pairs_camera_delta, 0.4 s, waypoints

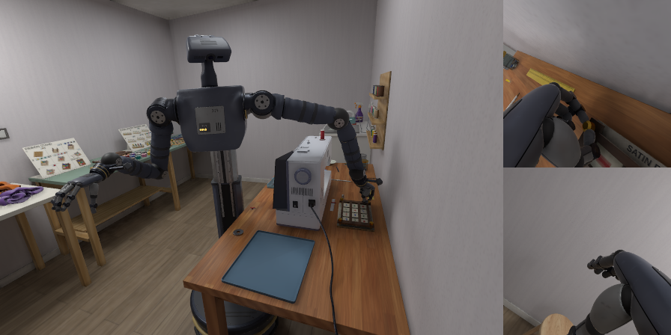R -583 140 819, -7 97 -23, -25 -24 -94, 96, tips 15 -12 123, 21 106 124, 4 106 125, -13 107 122, -28 104 102. L 620 188 1301, 6 95 31, -78 24 -58, 4, tips 19 -33 107, 18 -58 108, 7 -45 63, -10 -43 56, -22 -42 51. Base. Camera 644, -7 -95 -30

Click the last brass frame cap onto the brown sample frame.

R: position x=+0 y=+0 z=+0 thumb thumb_x=+0 thumb_y=+0 thumb_z=+0 index index_x=+0 index_y=+0 index_z=+0 middle middle_x=+0 middle_y=+0 middle_z=+0 ring ring_x=+0 ring_y=+0 ring_z=+0 little little_x=+0 little_y=+0 little_z=+0 | L: position x=+0 y=+8 z=+3 rotation rx=-0.1 ry=+0.0 rz=+0.1 grip=-4 thumb thumb_x=+0 thumb_y=-11 thumb_z=-6 index index_x=+3 index_y=+14 index_z=-8 middle middle_x=+0 middle_y=+0 middle_z=+0 ring ring_x=-1 ring_y=+0 ring_z=+0 little little_x=+0 little_y=+0 little_z=+0 | base forward=+0 left=+0 turn_left=+0.0
